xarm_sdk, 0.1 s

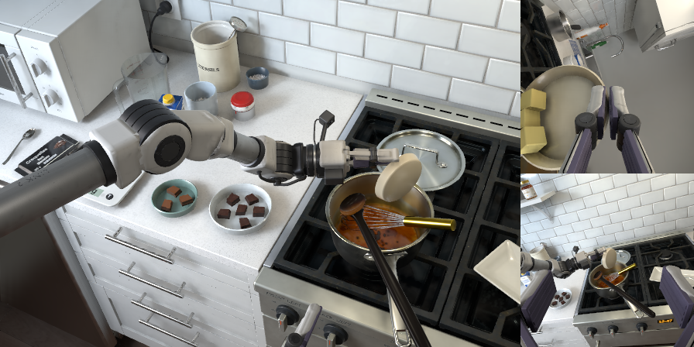R 569 -76 1418, 64 76 -7, 74 -64 -22, 96. L 850 382 1149, 93 -37 4, -17 -32 93, 4. Camera 408 -361 1976, 17 68 -71, 95 -31 -7
right.set_servo_cartesian([568.8, -76.3, 1417.6, -108.6, -76.8, -22.0])
right.set_gripper_position(850)
left.set_servo_cartesian([849.7, 382.5, 1148.7, 87.3, -21.3, 69.2])
left.set_gripper_position(31)

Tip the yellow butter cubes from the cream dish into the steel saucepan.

right.set_servo_cartesian([568.8, -76.5, 1417.6, -108.2, -76.8, -22.4])
left.set_servo_cartesian([847.2, 396.4, 1146.9, 82.5, -15.1, 70.8])
left.set_gripper_position(0)
